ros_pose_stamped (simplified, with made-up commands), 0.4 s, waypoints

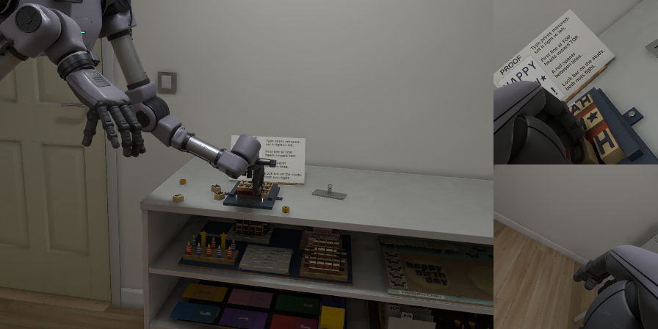R 430 -247 345, 0 0 -100, 100 0 0, 96, tips 15 -12 123, 26 105 124, 5 106 125, -16 106 122, -40 102 103. L 400 510 47, -6 22 -97, 24 -94 -23, 27, tips 14 -26 124, 22 -69 125, 5 -68 125, -12 -42 56, -28 -40 51. Base. Camera 1031 -959 558, -40 88 -26, 90 42 4
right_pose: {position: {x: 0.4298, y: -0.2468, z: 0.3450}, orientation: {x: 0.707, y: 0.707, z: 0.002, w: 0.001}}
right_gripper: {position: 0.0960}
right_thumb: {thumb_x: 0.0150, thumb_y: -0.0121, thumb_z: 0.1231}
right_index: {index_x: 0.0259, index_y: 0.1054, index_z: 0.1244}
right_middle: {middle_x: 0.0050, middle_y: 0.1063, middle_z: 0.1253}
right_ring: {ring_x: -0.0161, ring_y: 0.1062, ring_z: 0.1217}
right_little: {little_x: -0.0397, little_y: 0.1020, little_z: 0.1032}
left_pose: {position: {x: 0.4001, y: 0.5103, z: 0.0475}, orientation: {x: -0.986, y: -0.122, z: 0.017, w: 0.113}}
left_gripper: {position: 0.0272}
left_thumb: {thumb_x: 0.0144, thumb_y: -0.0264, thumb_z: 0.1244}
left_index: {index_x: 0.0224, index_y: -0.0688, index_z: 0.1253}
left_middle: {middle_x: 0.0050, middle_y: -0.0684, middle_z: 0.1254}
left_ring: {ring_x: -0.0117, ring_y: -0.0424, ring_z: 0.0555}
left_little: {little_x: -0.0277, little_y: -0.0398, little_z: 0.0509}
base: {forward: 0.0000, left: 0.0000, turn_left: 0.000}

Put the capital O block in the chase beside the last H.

right_pose: {position: {x: 0.4298, y: -0.2470, z: 0.3451}, orientation: {x: 0.707, y: 0.707, z: 0.002, w: 0.001}}
left_pose: {position: {x: 0.3992, y: 0.5119, z: 0.0444}, orientation: {x: -0.988, y: -0.118, z: 0.018, w: 0.103}}
left_gripper: {position: 0.0125}
left_thumb: {thumb_x: 0.0149, thumb_y: -0.0353, thumb_z: 0.1225}
left_index: {index_x: 0.0225, index_y: -0.0653, index_z: 0.1246}
left_middle: {middle_x: 0.0050, middle_y: -0.0640, middle_z: 0.1242}
left_ring: {ring_x: -0.0116, ring_y: -0.0424, ring_z: 0.0554}
left_little: {little_x: -0.0274, little_y: -0.0399, little_z: 0.0508}
base: {forward: -0.0001, left: 0.0001, turn_left: 0.000}
